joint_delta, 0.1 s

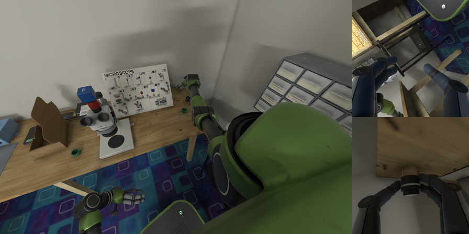R joints 33 55 41 -1 -39 -122, 818 -615 797, 68 20 -71, -28 96 0, 30, tips 0 -24 145, 12 23 147, -12 22 147. L joints -4 -14 114 37 -90 -133, 320 20 642, -43 -81 -40, 67 1 -75, 51, tips 0 34 146, 12 -33 147, -12 -33 147. Torso joints 395. Base. Camera 98 -49 1400, 55 -40 -73, -59 -81 0

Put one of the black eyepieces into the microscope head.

R500499520500481500485t500515495i500486496m500488496 Lt500500500i500500500m500500500 B500500500
